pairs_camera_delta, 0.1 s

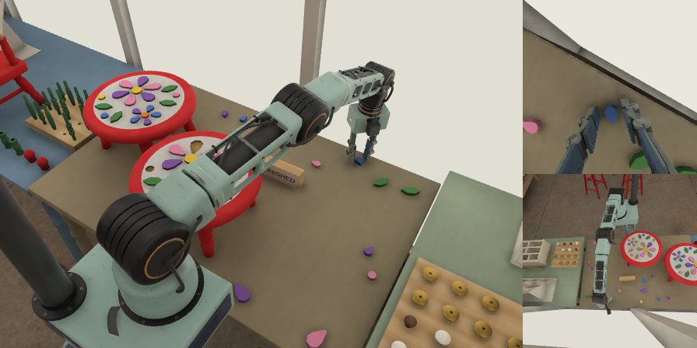R 291 -57 1273, 2 65 76, 98 -17 12, 36. Base. Camera 917, -1 -69 -73

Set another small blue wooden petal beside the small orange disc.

position x=+0 y=+0 z=+0 grip=-36 | base forward=+0 left=+0 turn_left=+0.0
